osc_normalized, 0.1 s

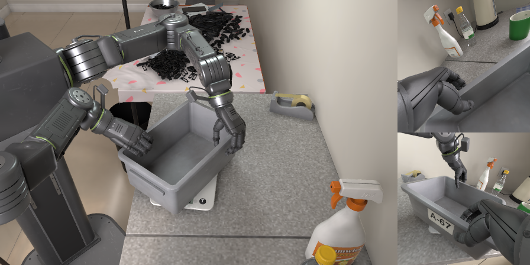R 255 235 120, -9 47 -88, 95 30 7, 27, tips 13 20 104, 18 60 105, 1 59 105, -11 58 103, -24 59 92. L 423 374 119, -7 -22 -97, -99 -8 9, 24, tips 13 -19 104, 17 -57 106, 4 -54 104, -10 -54 103, -24 -56 92. Camera 834 -103 737, -54 51 -67, 69 72 -1

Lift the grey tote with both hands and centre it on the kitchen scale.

[0.000, -0.008, 0.066, 0.000, 0.000, 0.000, -0.21, 0.000, 0.000, 0.000, 0.000, 0.000, 0.000, 0.001, 0.012, -0.006, 0.000, 0.000, 0.000, -0.008, 0.022, 0.000, 0.001, 0.007, 0.060, 0.000, 0.000, 0.000, -0.21, 0.000, 0.006, -0.005, 0.000, -0.016, -0.001, 0.000, -0.020, -0.001, 0.000, 0.000, 0.000, 0.007, -0.021, 0.001]
